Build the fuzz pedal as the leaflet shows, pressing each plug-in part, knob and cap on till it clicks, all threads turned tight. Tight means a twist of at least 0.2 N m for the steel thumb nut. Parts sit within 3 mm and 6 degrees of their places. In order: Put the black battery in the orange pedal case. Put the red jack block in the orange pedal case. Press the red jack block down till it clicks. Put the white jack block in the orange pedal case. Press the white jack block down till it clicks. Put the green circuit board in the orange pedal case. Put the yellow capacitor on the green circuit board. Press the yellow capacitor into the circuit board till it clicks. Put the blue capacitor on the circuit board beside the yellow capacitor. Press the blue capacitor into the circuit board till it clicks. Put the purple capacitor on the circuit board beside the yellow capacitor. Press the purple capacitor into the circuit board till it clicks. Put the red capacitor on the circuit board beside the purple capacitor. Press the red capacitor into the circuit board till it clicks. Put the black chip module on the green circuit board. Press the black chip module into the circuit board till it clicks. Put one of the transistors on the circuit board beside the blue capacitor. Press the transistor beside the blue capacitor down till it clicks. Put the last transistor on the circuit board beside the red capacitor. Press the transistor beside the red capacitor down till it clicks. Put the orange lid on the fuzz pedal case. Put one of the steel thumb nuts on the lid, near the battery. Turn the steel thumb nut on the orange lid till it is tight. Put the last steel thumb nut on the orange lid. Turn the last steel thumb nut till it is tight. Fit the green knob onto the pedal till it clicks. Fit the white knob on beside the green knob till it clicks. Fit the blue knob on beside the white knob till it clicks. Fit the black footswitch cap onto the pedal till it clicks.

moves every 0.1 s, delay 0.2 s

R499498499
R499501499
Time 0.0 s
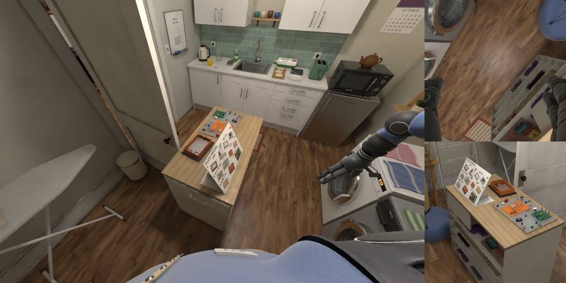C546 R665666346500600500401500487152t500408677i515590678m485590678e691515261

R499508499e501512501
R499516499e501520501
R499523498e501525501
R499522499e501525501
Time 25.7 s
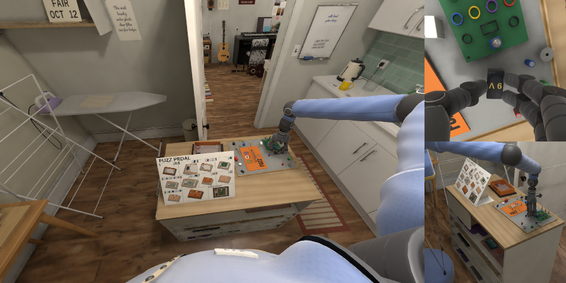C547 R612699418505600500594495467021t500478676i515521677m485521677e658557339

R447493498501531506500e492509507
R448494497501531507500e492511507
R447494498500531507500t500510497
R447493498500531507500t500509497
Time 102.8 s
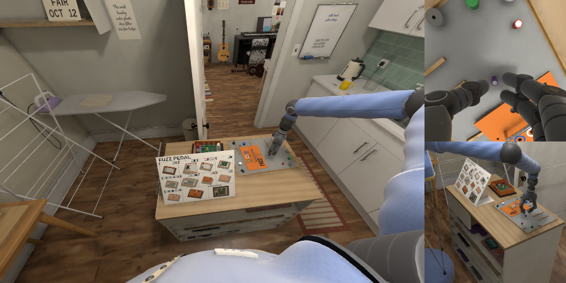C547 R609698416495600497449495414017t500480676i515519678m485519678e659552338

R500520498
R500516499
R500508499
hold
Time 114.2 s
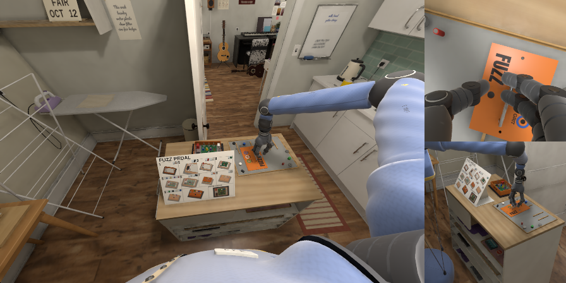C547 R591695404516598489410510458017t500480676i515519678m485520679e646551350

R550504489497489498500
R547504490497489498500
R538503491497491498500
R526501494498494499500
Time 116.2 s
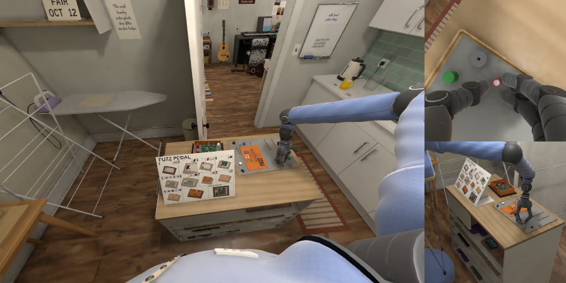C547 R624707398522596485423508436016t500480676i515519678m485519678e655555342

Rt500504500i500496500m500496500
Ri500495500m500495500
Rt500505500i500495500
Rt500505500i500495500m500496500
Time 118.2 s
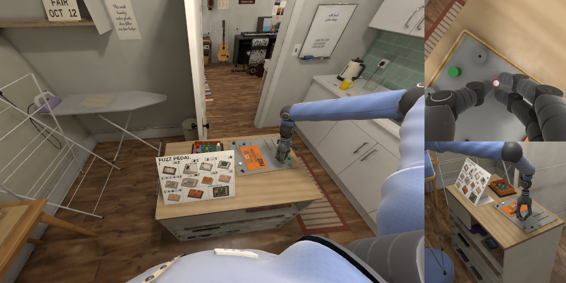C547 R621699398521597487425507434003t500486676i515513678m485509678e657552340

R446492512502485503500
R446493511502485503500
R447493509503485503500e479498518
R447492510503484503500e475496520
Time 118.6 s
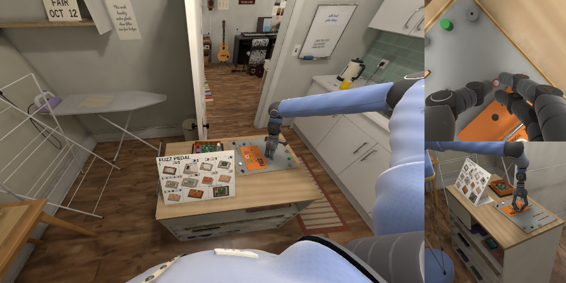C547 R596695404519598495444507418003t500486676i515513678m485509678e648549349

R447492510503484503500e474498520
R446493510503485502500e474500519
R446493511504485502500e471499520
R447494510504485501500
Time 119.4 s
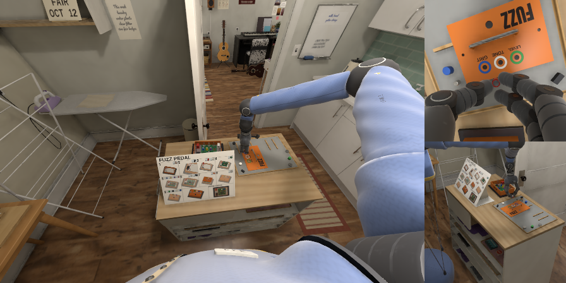C547 R553690413513599511484513402003t500486676i515513678m485509678e626546364

R446493510504485500500
R446492510505485499500
R447493510505485499500
R448494510504485499500e462500513
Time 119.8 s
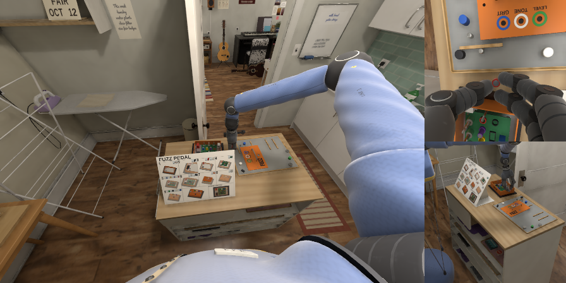C547 R527687419509598520509519402003t500486676i515513678m485509678e606544373

R449494510504485499500e461499512
R457499507504488499500e467502509
R470506505504492499500e476507506
R485505502502495500500t500503499i500495499m500500499
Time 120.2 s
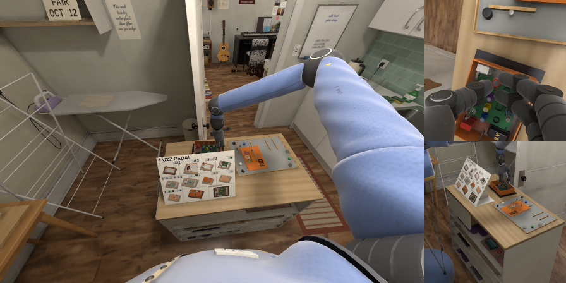C547 R508686423506596526528523407003t500486676i515513678m485509678e593543377

Ri500496499
hold
hold
hold
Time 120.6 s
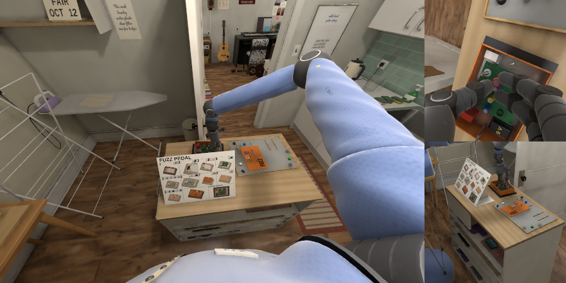C547 R503688424505596528534525409003t500486676i515514679m485509677e587545379

hold
R498498499
R498498499
hold
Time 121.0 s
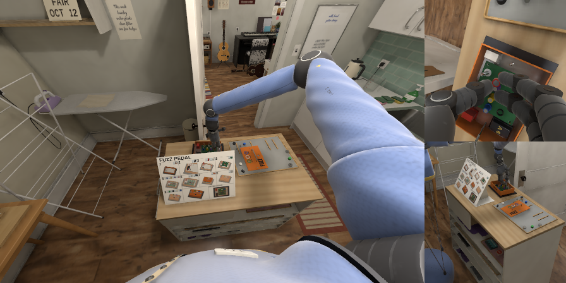C547 R502688424505596529534525409003t500486676i515514679m485509677e587545379

hold
R499507499
R499516500500500499500
R499521500499500498500
R499520500
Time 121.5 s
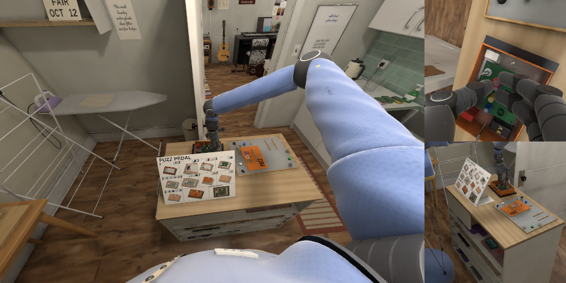C547 R502690424505596528534525409003t500486676i515514679m485509677e585548379

R499517500
R499514498500500499500
R499509498
R499505499
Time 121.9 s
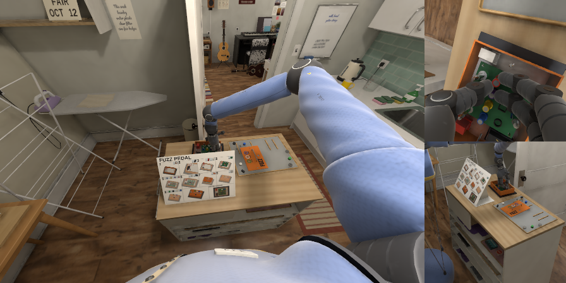C547 R502699424507596527534523409003t500486676i515514679m485509677e583553380

R500502499
R500500498
R501499498
hold
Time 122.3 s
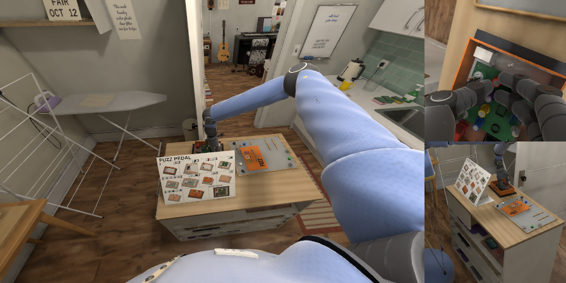C547 R502702424507596527534523409003t500486676i515514679m485509677e582555380

R498499499496500496500
R496500501493500491500
R495500502492500490500e461501505
R495499501494501492500t500502500e465502504
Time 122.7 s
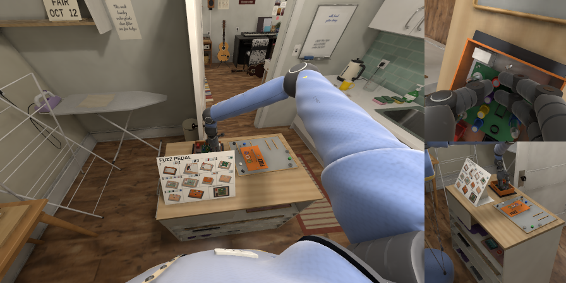C547 R502702424511597524535519408003t500486676i515514679m485509677e576555381

R497498500497501495500t500501500i500499500
R500498499499500498500t500499500i500501500m500501500
Rt500498499i500503500m500503500
Rt500497499i500503499m500504500
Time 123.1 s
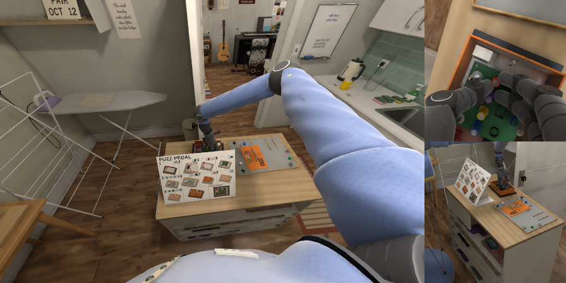C547 R502701425520596517536508407004t500485677i515514679m485509677e568553382

Rt500497500i500503500
R498498499t500498500m500504500
Ri500501500m500503501
hold
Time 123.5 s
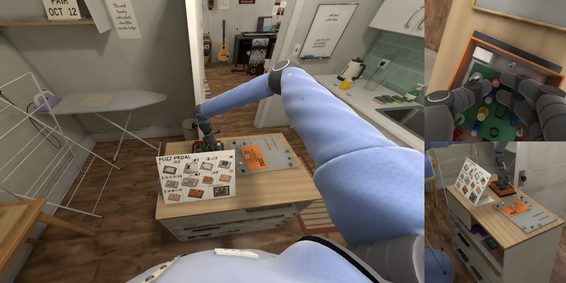C547 R502701425520596517536508407009t500483676i515517678m485512677e567553382

R500498499
R500497499m500501500
R499497499
hold
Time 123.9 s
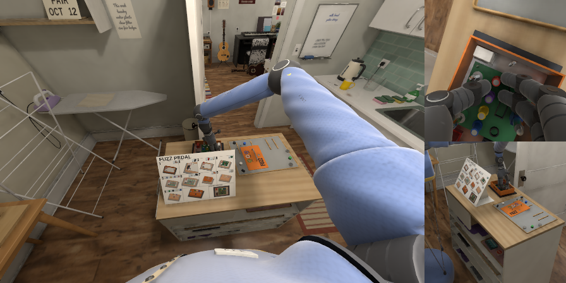C547 R502700425520596517536508407012t500482676i515518678m485515678e568553382

hold
Rm500501501
R500497498499500501500
R503488496496500505500
R507480493493500509500i500499500
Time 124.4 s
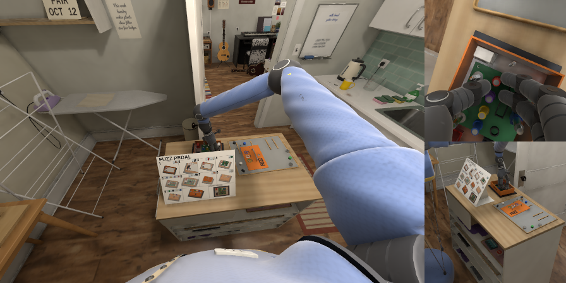C547 R502700425520597516536508407013t500482676i515518678m485517678e568552382

R510479492489500513500
R510484491488500515500
R506496494492500511500
R502509496
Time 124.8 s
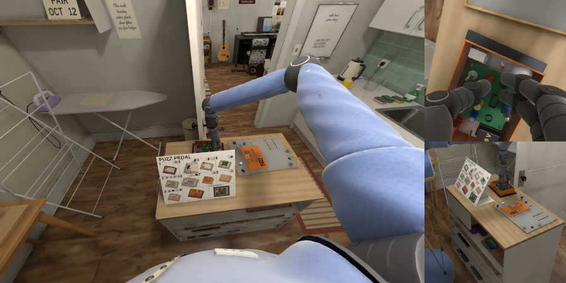C547 R505693422503600503535501406013t500482676i515517678m485517678e586550379

R498512498
R498509500
R499507500
R500509499t500499501
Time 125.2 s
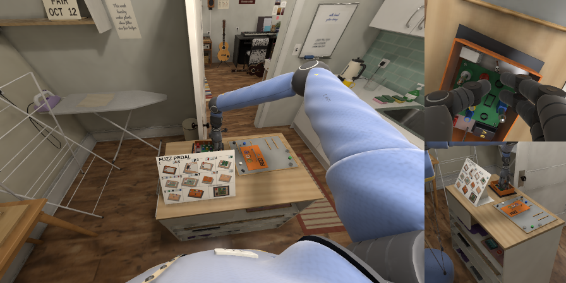C547 R505697421500600500535500406012t500483676i515517678m485517678e589553379

R501509499t500497502
hold
Rt500494504
Rt500493504
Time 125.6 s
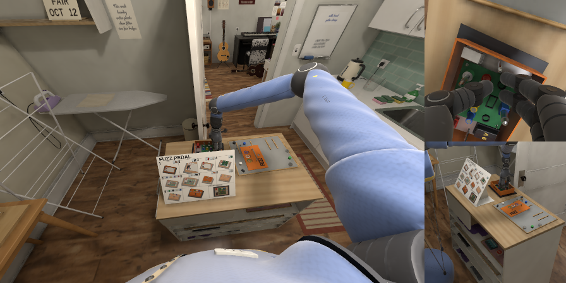C546 R505698423499600501536501407008t500486674i515517678m485517678e589554379

R501505497t500492505
R501492496t500491505e498495501
R503477494498500499500t500486505i500504500m500504500e503485500
R507466491498499500500t500488501i500507500m500507500e513479497
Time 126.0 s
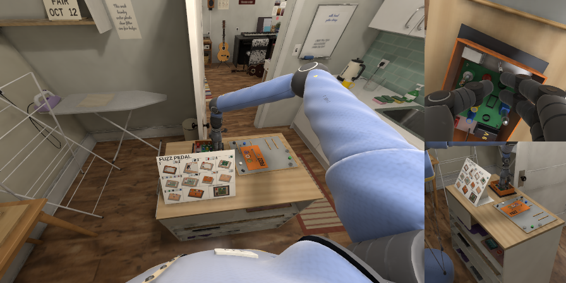C547 R505697422499600500536501407013t500481677i515517678m485517678e589554379

R515467484497498501500t500496498e524480494
R524481476496496503500t500501498
R532500470495495503500t500503498
R536511467494494503500
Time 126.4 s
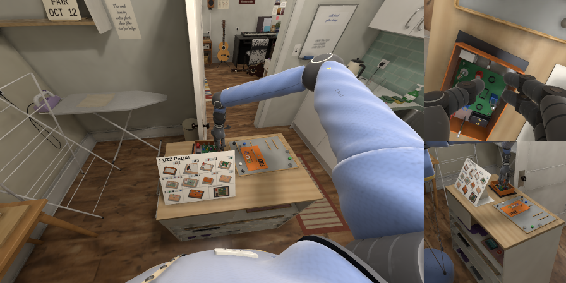C547 R510687417498600498538499407028t500472678i515523678m485523678e595547377

R536511468494494504500
R536511467495495504500
R535510467495495504500
R535509467495494504500e537506481
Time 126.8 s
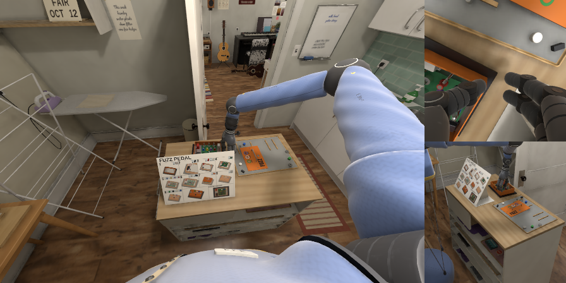C547 R527692401493599489546494412026t500475677i515524678m485524679e617550369

R536510467495494504500e536504481
R534509469495495504500
R531508471495495504500
R525507476496496504500
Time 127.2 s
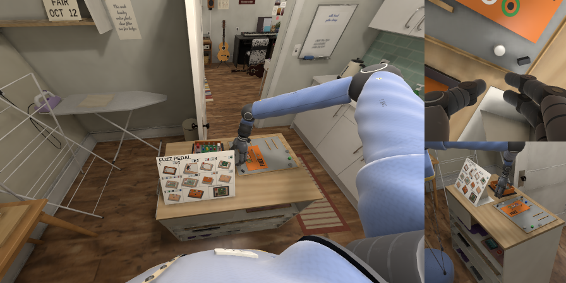C547 R543695388488598482554491416026t500475677i515524678m485524679e633550360

R518505483498497503500
R509502491499499501500
hold
hold
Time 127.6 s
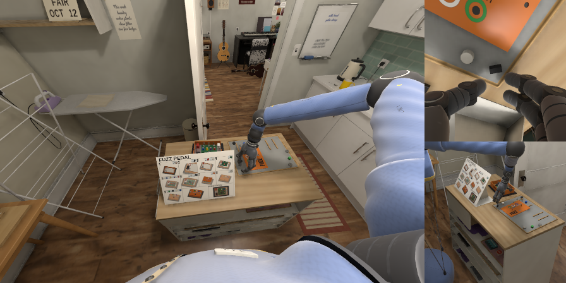C547 R551698381484596478558491419026t500475677i515524678m485524679e641552354

hold
hold
hold
R501499499
hold
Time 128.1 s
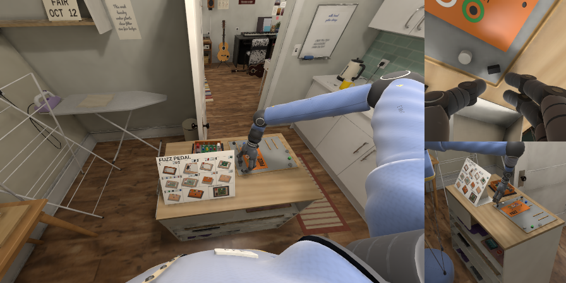C547 R551698381485596477558490419026t500475677i515524678m485524679e642552354

hold
hold
R499508498500501500500
R498518498500502500500
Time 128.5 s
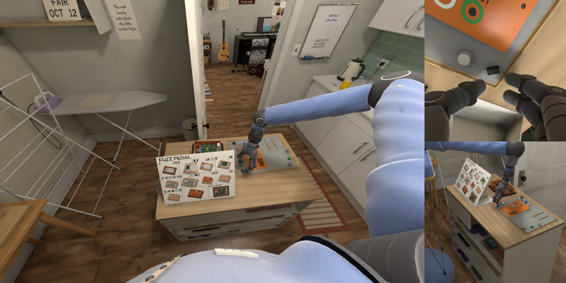C547 R551698381485596477558490419026t500475677i515524678m485524679e642552354

R499521498500503500500e494513505
R499516499e495510504
R499508499500501500500
R499502499
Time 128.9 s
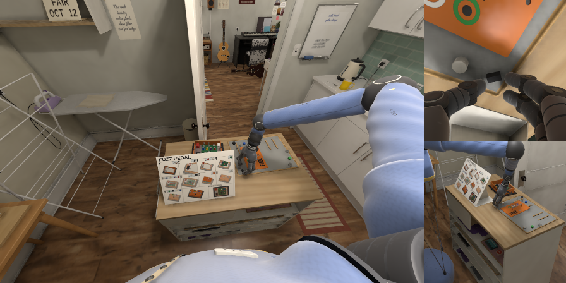C547 R551706380484596477555490417026t500475677i515524678m485524679e640556355

hold
Rt500503501i500495500m500495500
Rt500504501i500494500m500494500
Rt500505500m500494499
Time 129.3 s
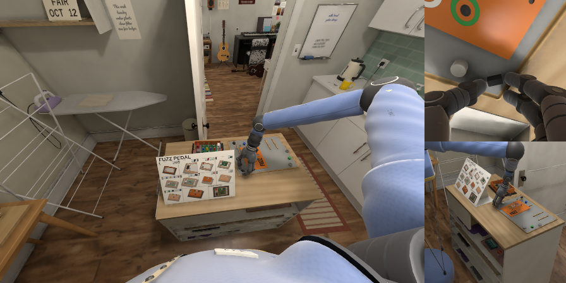C547 R551707381484596477555490417026t500475676i515524678m485524679e640557355

Rt500506500i500494500m500494500
Rt500501500i500499500m500494500
Ri500499499m500495500
Rt500500499m500494500
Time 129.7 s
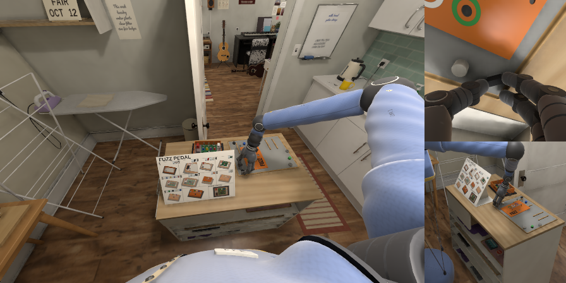C547 R551707381484596478555490417016t500479677i515519679m485516678e640557355

Rm500494500
Rm500494500
Rt500504499i500497499m500499499
Rt500506498i500495498m500499498
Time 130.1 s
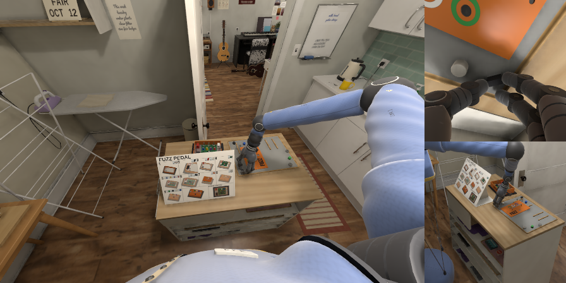C547 R551707381484596478555490417014t500478677i515519678m485509679e640557355

hold
Rm500499499
Ri500495499
hold
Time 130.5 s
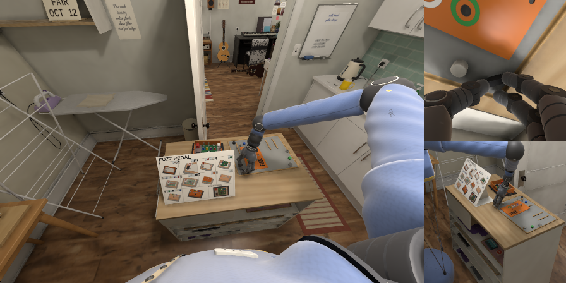C547 R551707381484596477555490417011t500480676i515519678m485508677e640557355

Rt500503499i500496499m500501500
Rt500502500m500501501
R499496499
R499481498
R498464499501501500500t500503499
R494456502501504498500
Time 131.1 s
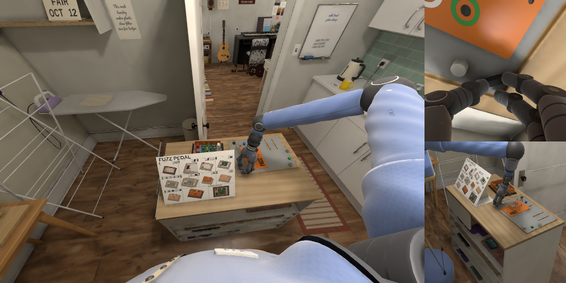C547 R551704380484596477555490417012t500479677i515519678m485509678e641555355

R488457506501509497500
R481466510503518495500t500504499e494485504
R478477512504526493500i500495499e489490507
R474484514505530493500t500505498m500499499
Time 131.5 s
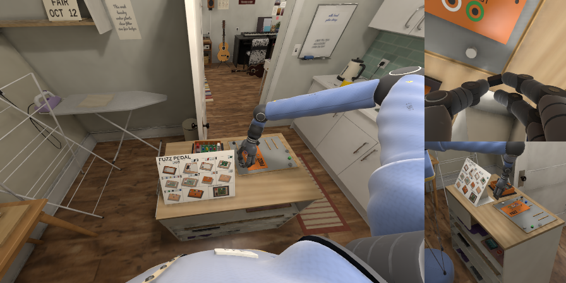C547 R547688384485597483541491409012t500479677i515519678m485509678e642548354

R473487514506531493500i500494498m500498499
R473484516507531495500i500493498
R472486515507532496500t500504499e479500514
R472486514507532497500e479498514
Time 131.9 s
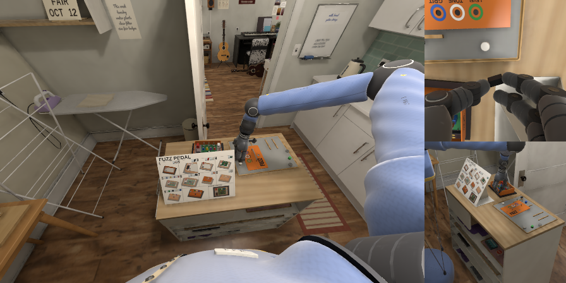C547 R536681391490599498496497400011t500480676i515520679m485507677e635546358

R471485515508531498500e475498515
R472486515509531500500e476501514
R472486516509531501500e475501514
R473486515509531502500e473499514
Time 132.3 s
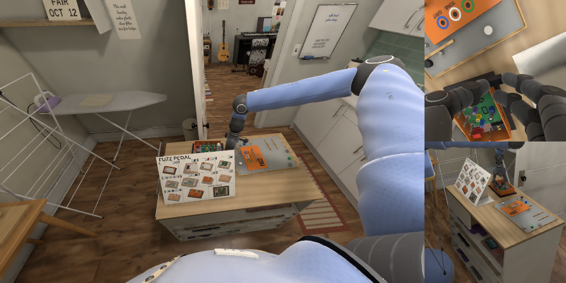C547 R526676397494599510456507411010t500480677i515519679m485507677e627544364

R472487515510531503500e471501514
R472486515510531505500e472501513
R472486516510530506500
R473487515511530506500
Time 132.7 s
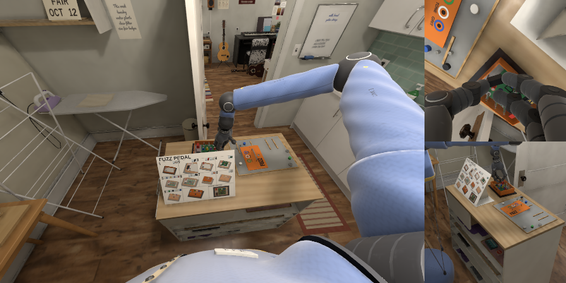C547 R513670405499596527416514447010t500480677i515519679m485507677e612544371

R474489514512530507500
R475492513512529509500e466496511
R477497512512528510500e463487510
R479504511511525510500e465500510
